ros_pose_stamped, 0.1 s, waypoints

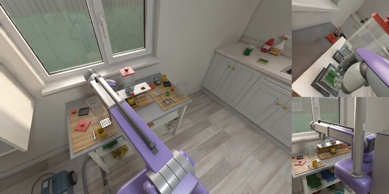R 747 -66 240, -3 -2 -100, -3 -100 2, 10, tips 14 33 122, 23 57 121, 6 59 123, -7 29 65, -17 31 57. Base. Camera 23 124 874, 58 -41 -71, -58 -82 0
pose: {position: {x: 0.7467, y: -0.0661, z: 0.2398}, orientation: {x: 1.000, y: -0.013, z: -0.016, w: 0.010}}
gripper: {position: 0.0099}
thumb: {thumb_x: 0.0138, thumb_y: 0.0332, thumb_z: 0.1217}
index: {index_x: 0.0234, index_y: 0.0569, index_z: 0.1209}
middle: {middle_x: 0.0056, middle_y: 0.0591, middle_z: 0.1232}
ring: {ring_x: -0.0074, ring_y: 0.0290, ring_z: 0.0648}
little: {little_x: -0.0169, little_y: 0.0310, little_z: 0.0569}
base: {forward: 0.0000, left: 0.0000, turn_left: 0.000}

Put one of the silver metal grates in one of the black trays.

pose: {position: {x: 0.7463, y: -0.0656, z: 0.2548}, orientation: {x: 1.000, y: -0.013, z: -0.015, w: 0.010}}
gripper: {position: 0.0114}
thumb: {thumb_x: 0.0148, thumb_y: 0.0342, thumb_z: 0.1217}
index: {index_x: 0.0234, index_y: 0.0619, index_z: 0.1219}
middle: {middle_x: 0.0055, middle_y: 0.0600, middle_z: 0.1235}
ring: {ring_x: -0.0084, ring_y: 0.0280, ring_z: 0.0708}
little: {little_x: -0.0170, little_y: 0.0310, little_z: 0.0658}
base: {forward: 0.0001, left: 0.0001, turn_left: 0.000}
